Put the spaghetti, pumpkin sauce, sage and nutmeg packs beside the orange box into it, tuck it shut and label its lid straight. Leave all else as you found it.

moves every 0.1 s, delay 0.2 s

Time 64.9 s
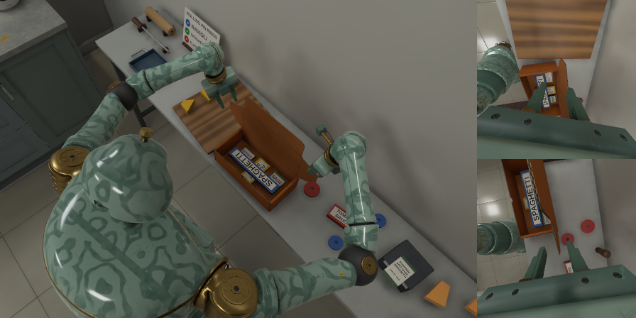C561 R557748379479595522573500569040e565709297 L488744444527596493585479548039e407711423

L507502509488486503500
L507502507490488503500
L506502505493491502500
L503501502497495501500
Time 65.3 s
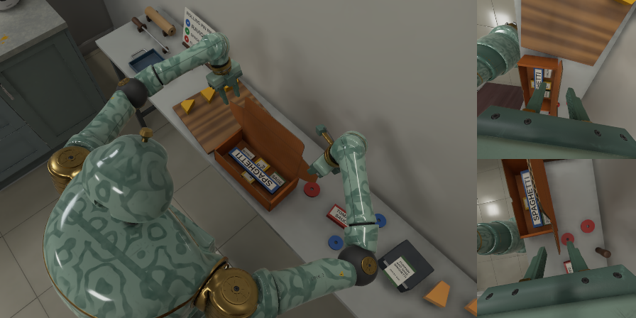C561 R557748379479595522573500569040e565709297 L491745448525595480575494566039e415707423

hold
hold
hold
R496514503499500500487 L504514497500500500488
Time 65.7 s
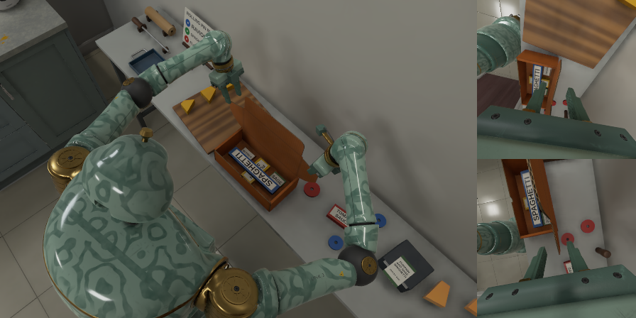C561 R557748379479595522573501569040e565709297 L492745449524594478570499571039e419706422

R493528507499500500480 L507528494500500500480
R492532508500500500500 L508532493
R494527506 L506526494
R496515503 L503515496
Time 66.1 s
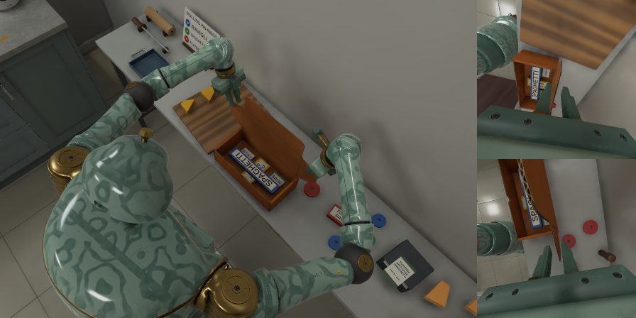C561 R555755381478595521572501569020e564712298 L494753448524594477570499571019e421709421

hold
hold
R499500499500500500480 L500499499500500500480
hold
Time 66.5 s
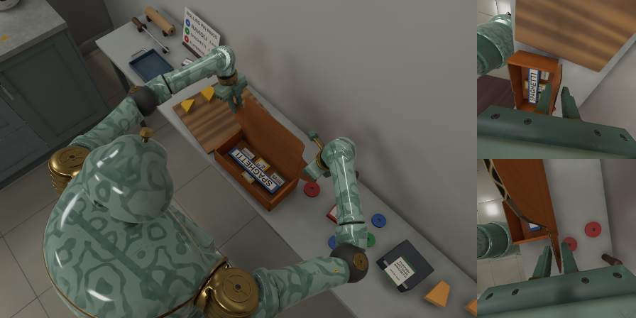C561 R554761382479595521573501569020e562716299 L495759447524594478570499571019e422712419

hold
hold
R500499500500501500500
R498499499501506500500 L498499498501495499500
R496499497502511499500 L497499496501489498500
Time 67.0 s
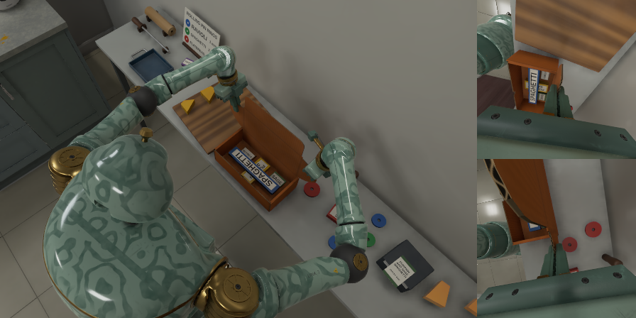C561 R554761382479595521573501569002e562716299 L496759447524594478570499571002e422712419

R493500495502515499500 L495500494501485498500
R493500495502518499500 L495500493501482498500
R493500496502519499500 L495500493501481498500
R493500496503519499500 L496500493501481497500
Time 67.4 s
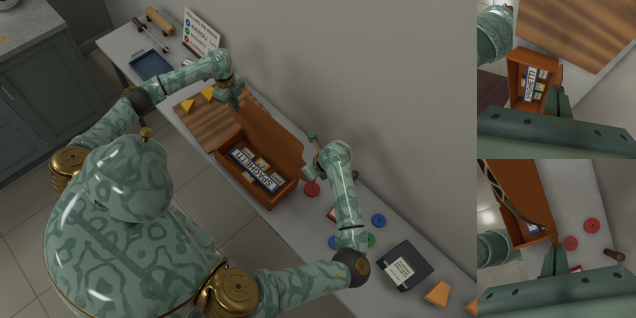C561 R552761381484595526582498558002e563716296 L494759446529594483560496580002e415715421

R492500496503519499500 L496500493501481497500
R492501496503519499500 L496500492501481497500
R492501497504519499500 L496501492501481497500
R491501497504519499500 L497501492501481496500
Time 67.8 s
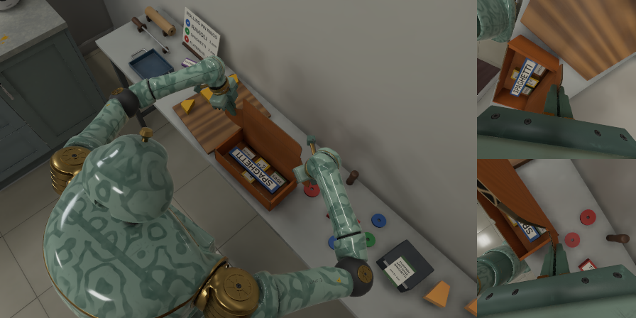C561 R550762380495595532594494533002e564716291 L493759443536593493535493593002e406718421

R491501497504518500500 L497501492500481497500
R492501497504518500500 L498501492500481497500
R492501498504519500500 L498501492500482496500
R492502499504519500500 L498502492500482496500
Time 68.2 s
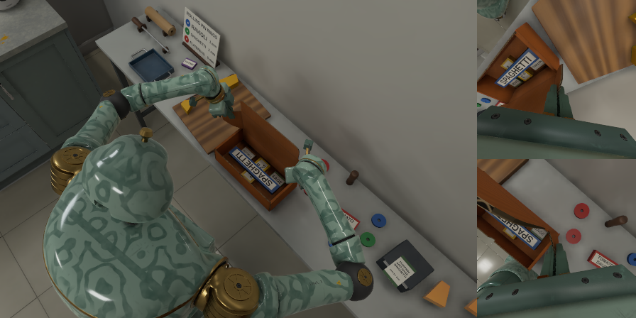C561 R547762378507593537599491505002e564717290 L491759440542591505508491599002e398720421

R492502500505518500500 L499502492500481496500
R492502500505518500500 L499502492500481496500e496509496
R492502500505518500500 L500502492500482495500e498510495
R492502500505518500500 L500502492499482495500
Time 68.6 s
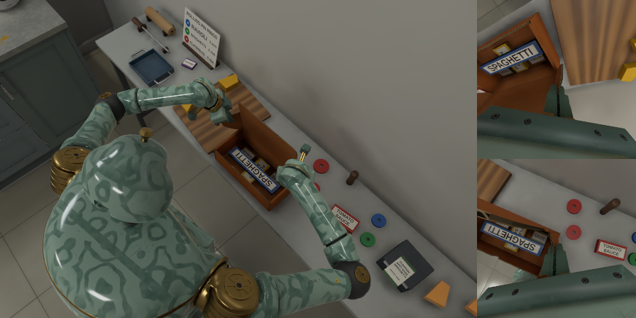C561 R544763378519590539597490476002e563719291 L490760437545588517479492598002e395722420

R492502501505518501500 L501502493499482495500
R492502502506518501500 L501502493499482495500
R492503501507517500500 L501503492500483494500
R491504500508516499500 L500504491501484492500
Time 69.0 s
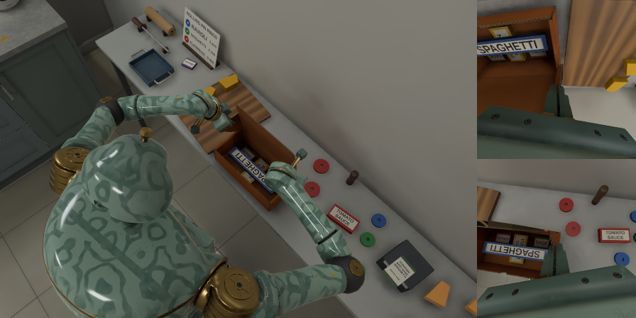C561 R541763378530587539586492450002e560722295 L490760434545585528453496588002e394726419

R490506499510515497500 L498506490503485490500
R490508497512512494500 L497508490505488488500
R490511496513508491500 L495511491508492487500
R490512495513505490500 L494513491510495487500
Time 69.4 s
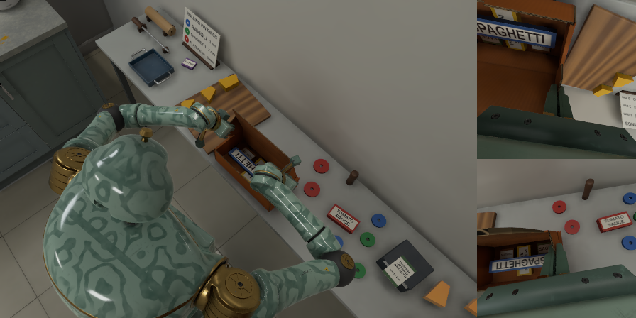C561 R537765378543581540571497430002e557727299 L490762431546579541433502574002e393731416

R491514494514502488500 L494514492511497487500
R492515494513500487500 L494515493512499488500
R493515494512499487500e492513495 L494516494513500488500
R494516494512499487500e492511497 L494517494514501489500
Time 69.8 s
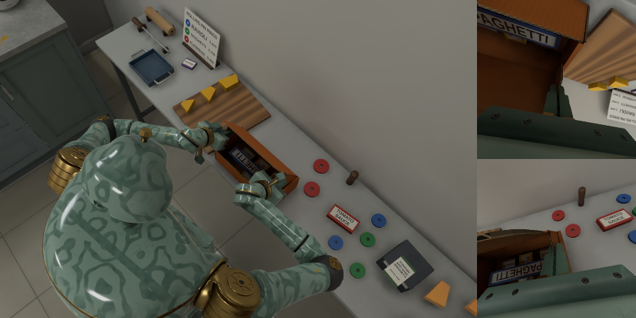C561 R534769376559563551564501423002e551736297 L487767427557560556427507568002e385739409

R494516495512498486500e491511498 L494517495514501489500
R495516496511498487500e490511499 L495517496514501490500
R496513497508498489500e491509500 L497514497511501492500
R498508498504499494500 L499509499506500496500
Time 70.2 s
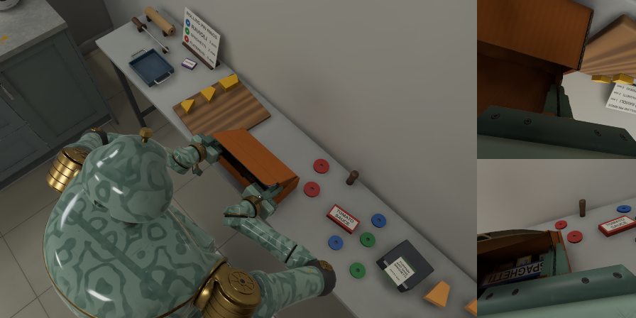C561 R532775374569538561565502424002e548742295 L485773425567536565429507570002e377745402

R500499501497499502500 L501500501498500504500
R501491502490499509500 L502492502491500511500
R501489503489499511500 L503490502490500512500
R501492502492499508520 L502493502493500509520
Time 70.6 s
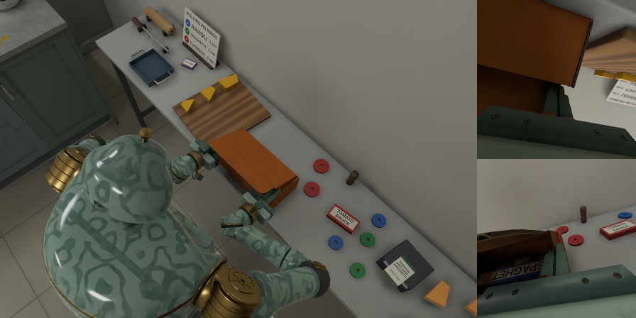C561 R531778373572527564566501425002e546744294 L484775425570526567430505571002e376747399

R500496501495499505500 L502497501496500505500
Re504494502
R500499500500499500500 L500499500
hold
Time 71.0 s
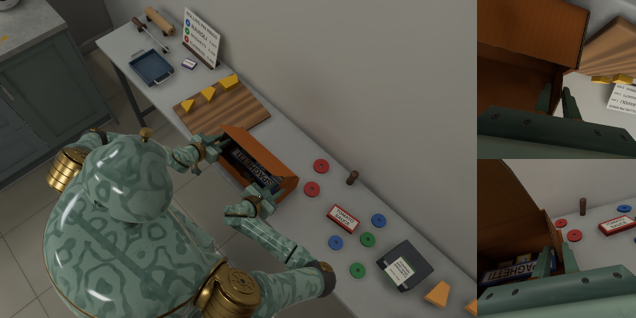C561 R531775374567544560566501425022e548741294 L485772425565542563429505570022e378744403

hold
hold
R500500500500500500478 L500500500500500500478
hold
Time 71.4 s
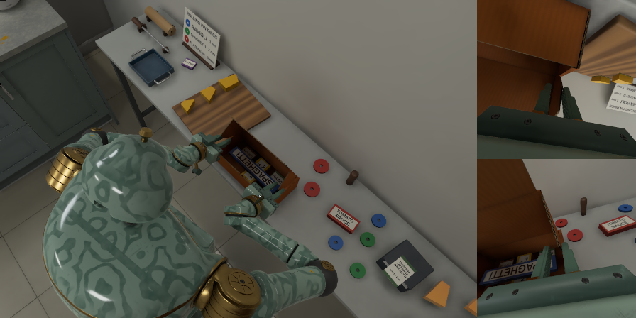C561 R531774374567544560567501426022e549740295 L485772425565542563429505570022e378744403

hold
hold
R499501500502500499500 L499501500501500499500
R499503499504500497500 L499503499503501497500
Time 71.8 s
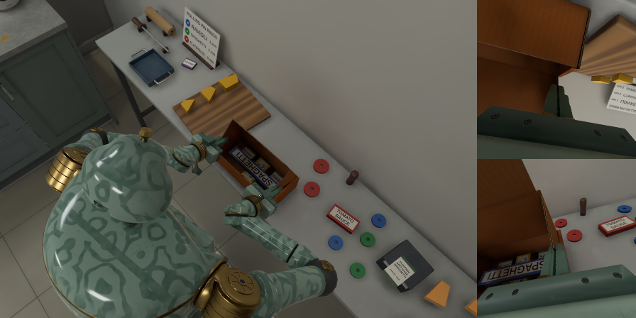C561 R531774374567544560567500425002e549740295 L485772426565542563429504570002e378744403

R498505499505499496500 L498505499504501495500
R498505498506499495500 L498506498505500494500
R498505498506500495500 L499506498504500494500
R498505499505500496500 L499505498504500495500e499504496
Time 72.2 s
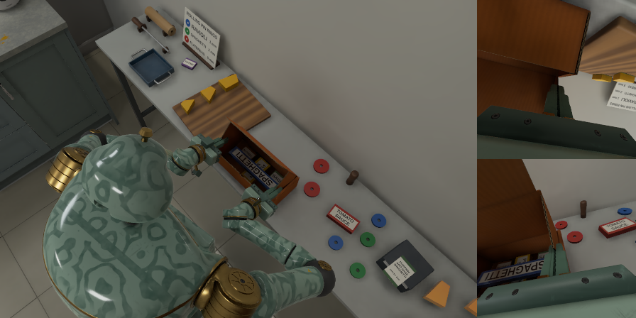C561 R531776373569537562567499426002e548741295 L484774425567536565429504571002e377745401

R498503499504499498520 L499504498503500497520
R499501499502499499500
hold
hold
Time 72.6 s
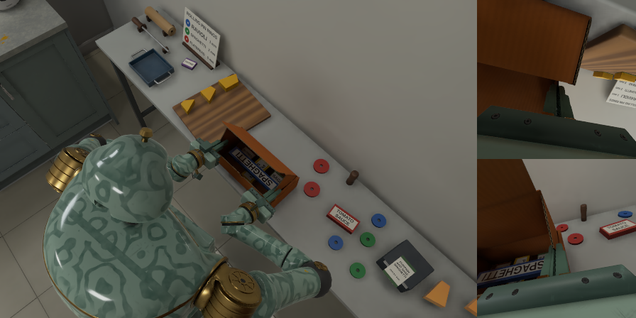C561 R531778373571529564567500426002e546744294 L484776425569528567429504571019e376747399

hold
hold
hold
R500500500501500500500
hold
